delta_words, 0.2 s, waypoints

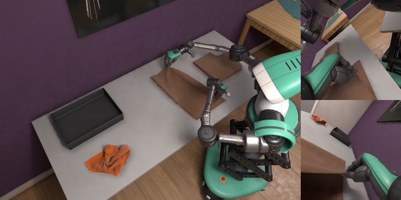R 126 1198 1215, -39 91 -17, -83 -42 -36, 0, tips 13 41 125, 22 50 126, 5 52 126, -12 47 122, -27 49 109. L 448 1174 909, -1 100 0, -77 -1 -64, 0, tips 13 -38 125, 22 -49 125, 3 -49 127, -13 -48 122, -28 -49 109. Base. Camera 1279, 0 80 60, 100 0 0

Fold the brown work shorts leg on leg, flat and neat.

R right 10 down 12 away 8 tipnear 1 ccw 1 tipleft 1t509545473i495474486m501486492r500500500l500500500 L right 15 down 18 away 10 tipaway 1 open 1t509455473i496525486m502515491r500500500l500499500 B500500500
